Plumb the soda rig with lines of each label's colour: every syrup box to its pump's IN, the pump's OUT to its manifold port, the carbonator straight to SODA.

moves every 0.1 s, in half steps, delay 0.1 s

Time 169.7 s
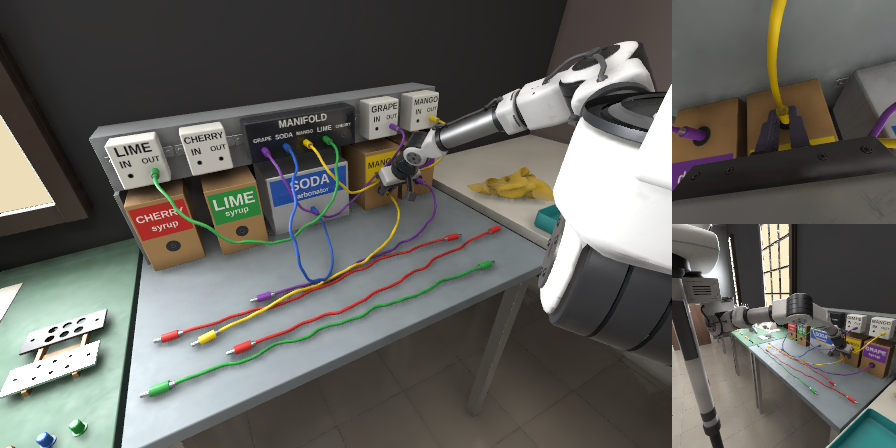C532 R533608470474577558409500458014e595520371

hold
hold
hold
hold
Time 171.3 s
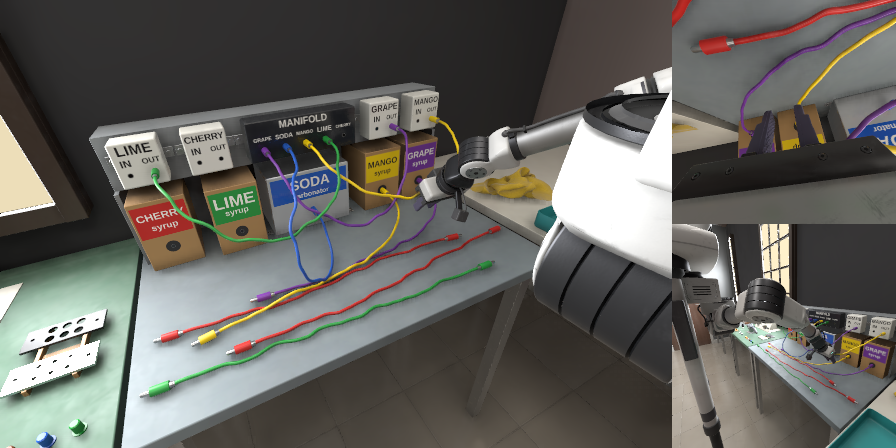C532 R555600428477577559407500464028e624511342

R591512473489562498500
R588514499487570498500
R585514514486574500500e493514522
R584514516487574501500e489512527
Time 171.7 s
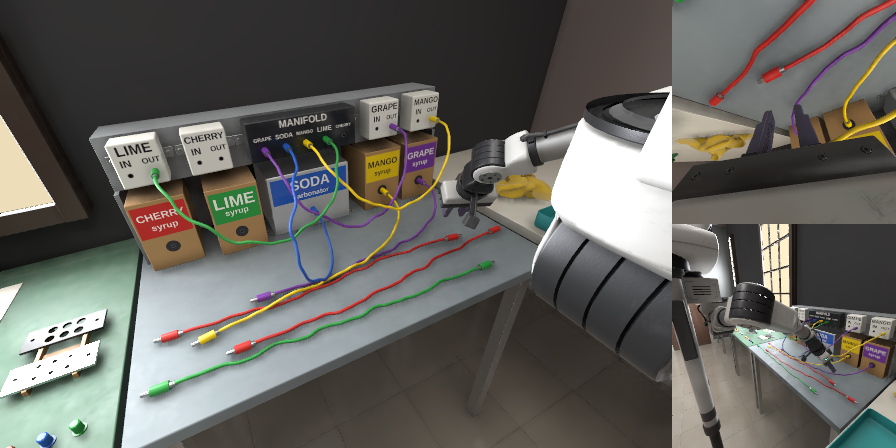C532 R573602424504582557400500507028e629514335

R582514515488574504500e484510530
R581514512488574504500
R579512513488574507500
R579512513490574508500e490524525
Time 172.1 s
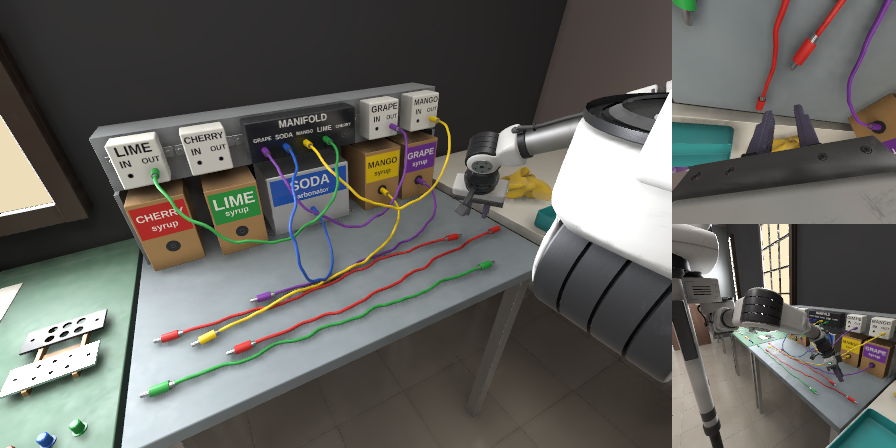C532 R589605426527587541417500555028e627516340

R576512513492574509500e486520527
R570512511492568509500e488522525
R543508508495544507500e493516514
R518502502
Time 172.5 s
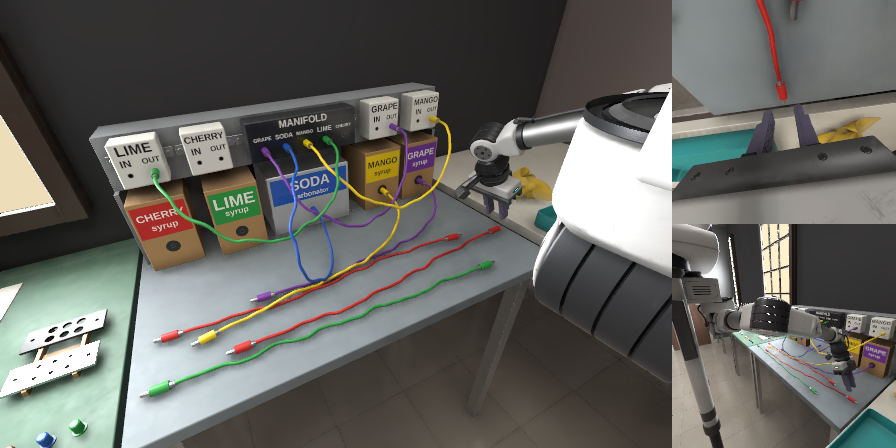C532 R604608429536591519453500588028e625521345

R501498498500502500500
R500498500
hold
hold
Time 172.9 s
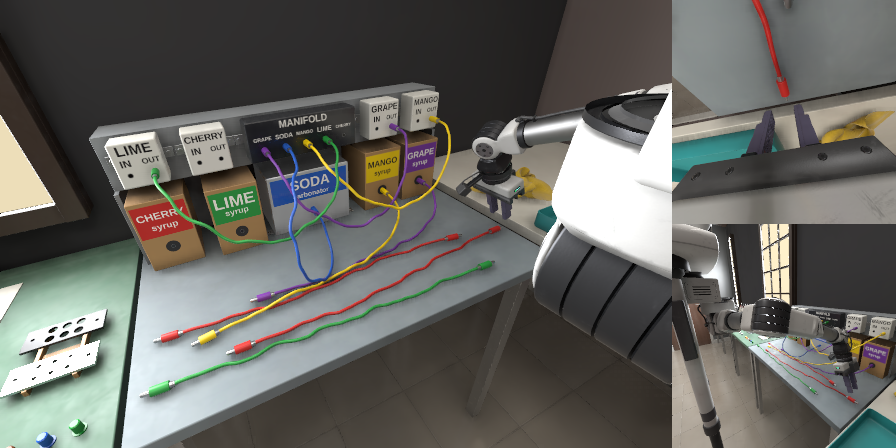C532 R605608429536591518456500590028e624522346

hold
hold
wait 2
R499522502509498480500
R498542503519498462500
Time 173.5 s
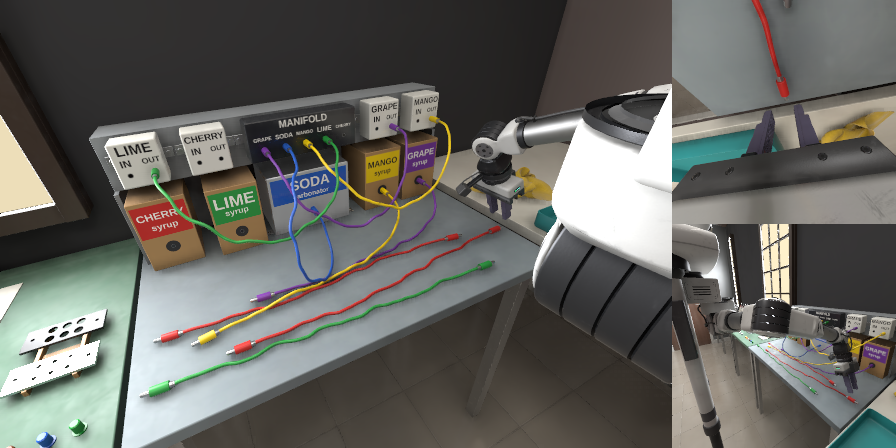C532 R605608429536591518455500590028e624522346

R492554504522496461500
R495548504516496472500
R497542501507498486500e484526523
R500534500502500494472e491518513
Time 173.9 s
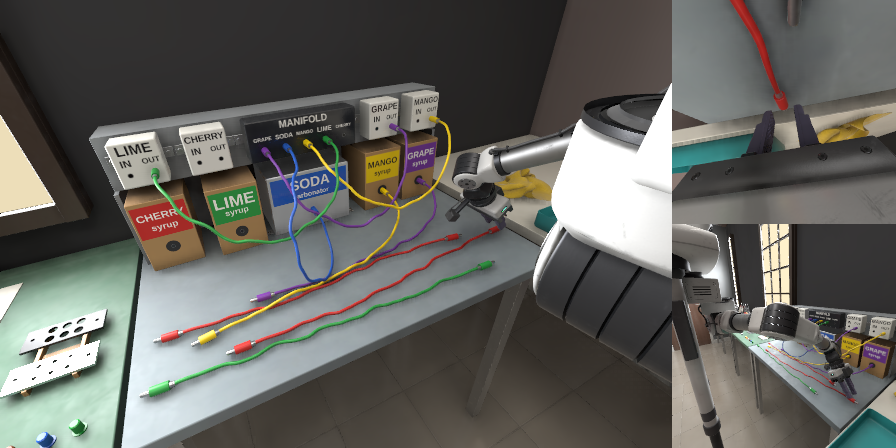C532 R604617430555578529454500589028e620526352

R500522500e495510507
hold
hold
hold
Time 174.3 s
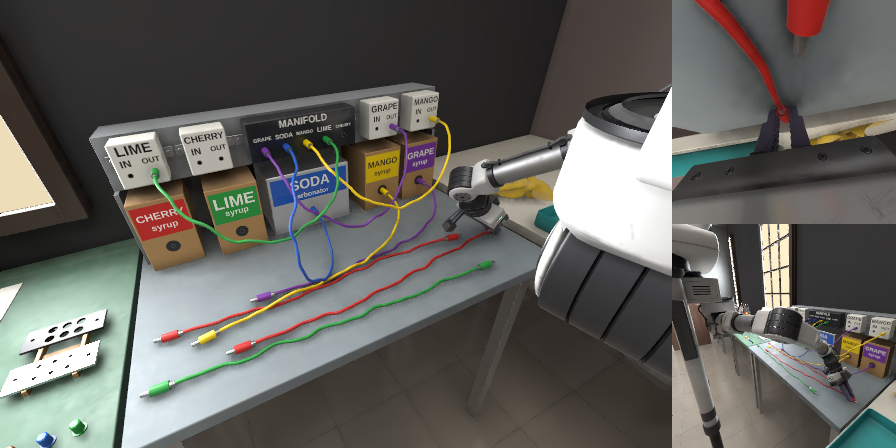C532 R603621430557576530453500588015e619528354

hold
R502468494
R500432490499498502500e509448480
R483402486500488500500
